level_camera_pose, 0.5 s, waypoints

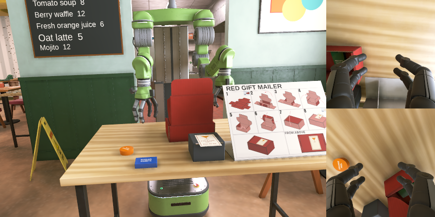R -91 253 963, 0 100 2, 54 -2 84, 80, tips 18 -48 146, 18 48 147, -18 48 147, -18 -48 147. L 310 227 1077, -1 100 -1, 100 1 9, 66, tips 18 42 147, 18 -41 147, -18 -41 147, -18 41 147. Base. Camera 368, -1 22 98, 100 4 0
R477563491500600502554498584080t500500500i500500500m500500500r500500500 L577557519499600499600501509066t500500500i500500500m500500500r500500500 B500500500

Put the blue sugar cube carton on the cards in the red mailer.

R479570461500600500496500600079m500501500 L577557519499600499600501509067
